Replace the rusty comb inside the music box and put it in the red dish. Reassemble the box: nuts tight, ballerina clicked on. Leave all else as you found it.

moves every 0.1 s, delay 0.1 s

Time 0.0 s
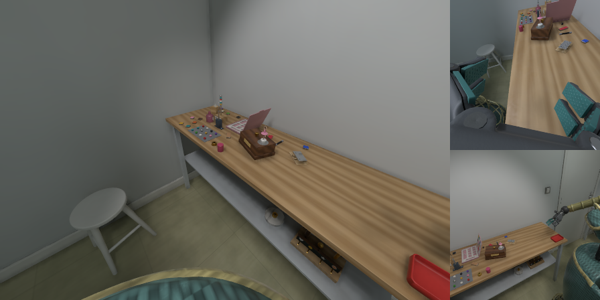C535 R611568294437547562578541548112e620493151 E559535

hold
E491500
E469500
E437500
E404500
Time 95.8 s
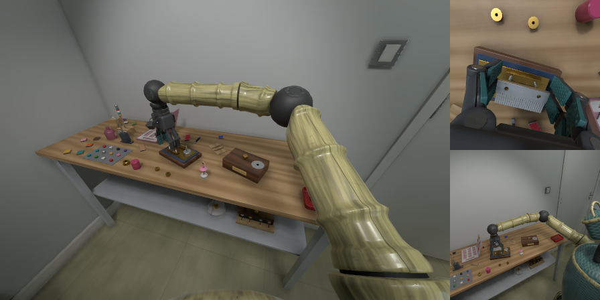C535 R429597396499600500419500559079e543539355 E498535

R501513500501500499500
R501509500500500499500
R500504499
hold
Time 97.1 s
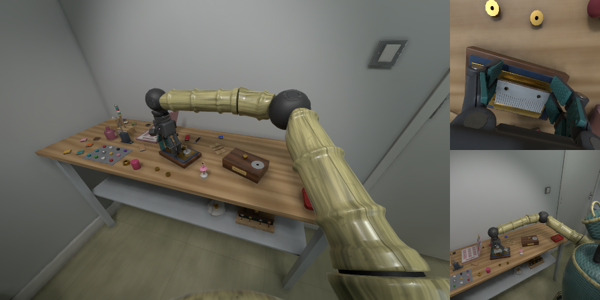C535 R430605396501600501419500559079e543542356 E498535

R500510500
R500500500500500500500
hold
hold
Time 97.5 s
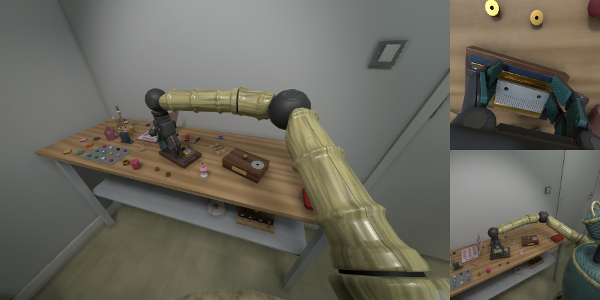C535 R430604396501600501419500558079e543541355 E498535

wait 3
R500500500
R500502501
R500504501
R500506501
R500507500
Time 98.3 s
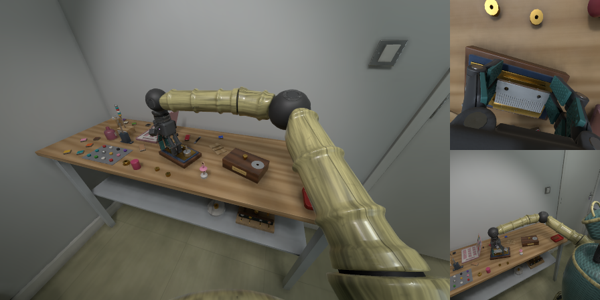C535 R430605396501600501419500558079e543542356 E498535

R500505500
R500504500
R500504500
R500504500
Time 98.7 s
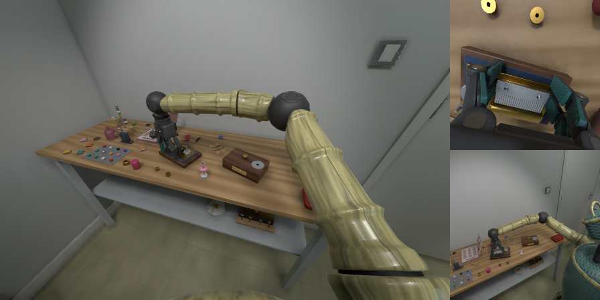C535 R430608396501600501419500558079e543543356 E498535

R500504500
R500505500
hold
hold
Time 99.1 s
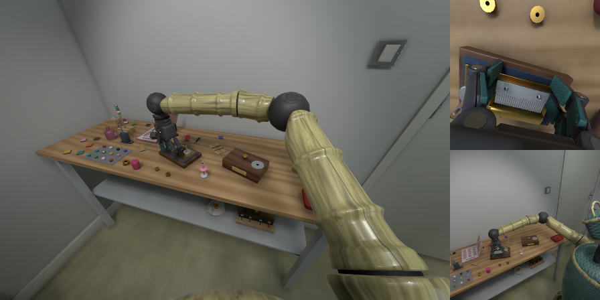C535 R429608396501600502419499558079e543543356 E498535

R500505500
hold
R500500500501500502500
hold
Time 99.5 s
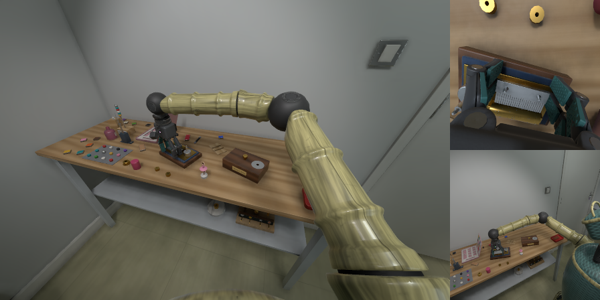C535 R430608396501600502419499558079e543543356 E498535

R499500500
hold
hold
R500500500501500500510
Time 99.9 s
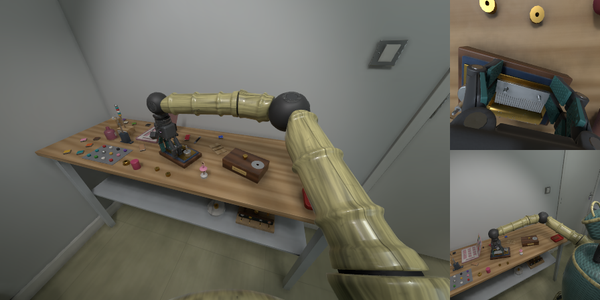C535 R430608396501600501419500559079e543543356 E498535

R500500500501500500509
R500501500500500500500
R500500500
hold
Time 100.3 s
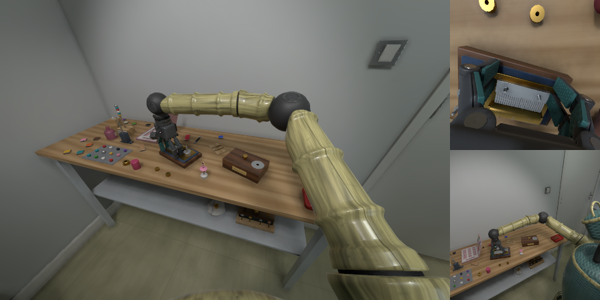C535 R430608396501600502419499559088e543543356 E498535

hold
R500489500
R500480499500498500491
R500478494500493500500
R501483489500488500485
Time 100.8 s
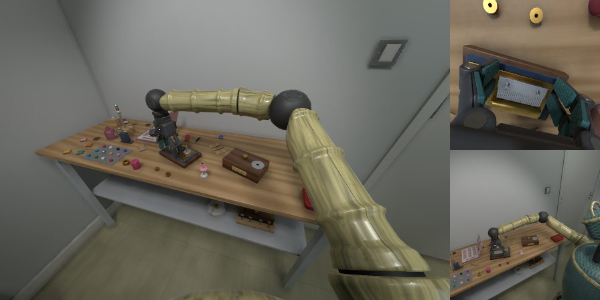C535 R430604396501600502418499558084e543541355 E498535

R502491480500485500500
R503500471500484500490
R503504467499483500500
R503505467499483501490
